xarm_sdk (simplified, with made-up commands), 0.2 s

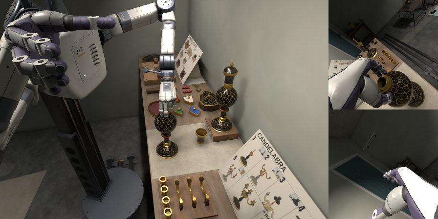R 492 -453 802, 100 -1 2, -1 -100 -1, 96, tips 15 -12 123, 21 106 124, 4 106 125, -13 107 122, -28 104 102. L 426 56 279, 0 0 -100, -22 98 0, 48, tips 15 -15 124, 24 -78 125, 6 -78 125, -10 -40 66, -22 -39 59. Base. Camera 665 -672 884, -25 75 -62, 96 28 -5
right.set_servo_cartesian([492.4, -452.9, 801.6, -13.4, -88.7, -167.1])
right.set_gripper_position(850)
right.move_thumb(14.9, -12.0, 123.1)
right.move_index(21.1, 105.7, 124.2)
right.move_middle(3.9, 106.3, 125.3)
right.move_ring(-12.6, 106.7, 121.6)
right.move_little(-28.1, 104.4, 102.2)
left.set_servo_cartesian([426.4, 55.6, 279.4, 179.8, 0.2, -167.5])
left.set_gripper_position(422)
left.move_thumb(14.9, -15.4, 124.0)
left.move_index(24.2, -78.1, 124.9)
left.move_middle(5.9, -78.0, 125.3)
left.move_ring(-9.6, -40.3, 65.6)
left.move_little(-21.6, -39.0, 59.4)
base.move(0.0, 0.0, 0.0)

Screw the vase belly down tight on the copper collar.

right.set_servo_cartesian([492.1, -451.8, 801.9, -12.2, -88.7, -168.3])
left.set_servo_cartesian([426.4, 55.6, 279.4, 179.8, 0.2, -154.0])
left.move_thumb(14.7, -15.2, 124.0)
left.move_index(24.2, -78.2, 124.9)
left.move_middle(5.9, -78.1, 125.2)
left.move_ring(-9.6, -40.1, 64.9)
left.move_little(-21.4, -39.0, 59.5)
base.move(-0.1, 0.1, 0.0)
